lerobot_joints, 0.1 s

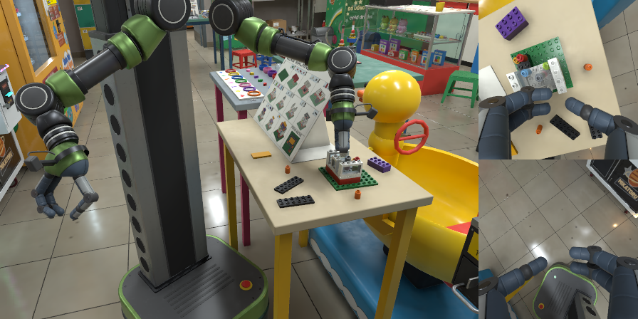R joints 94 -34 102 48 -81 33, 189 -381 120, 24 -34 -91, -86 -51 -4, 30, tips 0 -24 130, 12 23 131, -12 23 131. L joints 19 -12 89 37 -65 92, 401 284 101, 4 11 -99, 59 -81 -7, 18, tips 0 18 129, 12 -17 130, -12 -17 130. Torso joints 815. Base. Camera 861 -494 542, -67 58 -46, 67 74 -3
{"right_j1.pos": 93.7, "right_j2.pos": -34.5, "right_j3.pos": 101.7, "right_j4.pos": 48.1, "right_j5.pos": -81.0, "right_j6.pos": 32.9, "right_grip.pos": 23, "right_thumb_x.pos": 0.0, "right_thumb_y.pos": -23.6, "right_thumb_z.pos": 129.8, "right_index_x.pos": 11.5, "right_index_y.pos": 23.2, "right_index_z.pos": 131.0, "right_middle_x.pos": -11.5, "right_middle_y.pos": 22.9, "right_middle_z.pos": 131.0, "left_j1.pos": 19.2, "left_j2.pos": -11.7, "left_j3.pos": 88.6, "left_j4.pos": 36.5, "left_j5.pos": -65.3, "left_j6.pos": 92.3, "left_grip.pos": 14, "left_thumb_x.pos": 0.0, "left_thumb_y.pos": 18.1, "left_thumb_z.pos": 129.2, "left_index_x.pos": 11.5, "left_index_y.pos": -16.7, "left_index_z.pos": 130.4, "left_middle_x.pos": -11.5, "left_middle_y.pos": -17.2, "left_middle_z.pos": 130.1, "t1.pos": 815.5, "forward.pos": 0.0, "left.pos": 0.0, "turn_left.pos": 0.0}

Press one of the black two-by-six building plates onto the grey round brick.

{"right_j1.pos": 93.7, "right_j2.pos": -34.4, "right_j3.pos": 101.6, "right_j4.pos": 48.1, "right_j5.pos": -81.0, "right_j6.pos": 32.8, "right_grip.pos": 24, "right_thumb_x.pos": 0.0, "right_thumb_y.pos": -23.7, "right_thumb_z.pos": 129.8, "right_index_x.pos": 11.5, "right_index_y.pos": 23.3, "right_index_z.pos": 130.9, "right_middle_x.pos": -11.5, "right_middle_y.pos": 23.3, "right_middle_z.pos": 131.3, "left_j1.pos": 12.9, "left_j2.pos": -12.7, "left_j3.pos": 89.2, "left_j4.pos": 30.4, "left_j5.pos": -75.5, "left_j6.pos": 74.6, "left_grip.pos": 14, "left_thumb_x.pos": 0.0, "left_thumb_y.pos": 17.8, "left_thumb_z.pos": 129.3, "left_index_x.pos": 11.5, "left_index_y.pos": -17.1, "left_index_z.pos": 130.6, "left_middle_x.pos": -11.5, "left_middle_y.pos": -16.9, "left_middle_z.pos": 129.7, "t1.pos": 815.5, "forward.pos": -0.1, "left.pos": 0.0, "turn_left.pos": 0.0}
